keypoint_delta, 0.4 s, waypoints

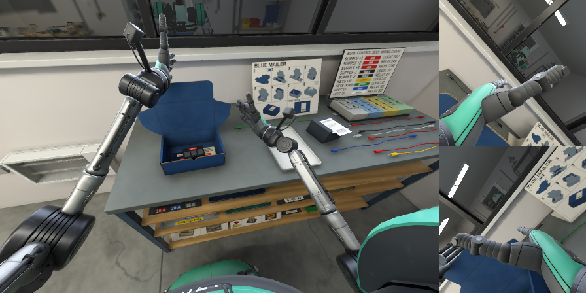R 51 305 469, -97 1 25, 25 0 97, 96, tips 115 7 67, 25 133 108, 4 139 114, -17 145 98, -37 119 90. L -97 149 524, 75 6 66, 66 -4 -75, 96, tips 123 -19 41, 25 -132 108, 4 -139 114, -17 -145 98, -39 -125 83. Base. Head -12 41. Camera 498, 1 71 70, 100 -1 0

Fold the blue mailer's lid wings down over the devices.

R499501502t508511477i500499501m500500500r500502496l498505494 L507538470500493499501467500t500500500i500500500m500501500r500500500l494496492 B500500500
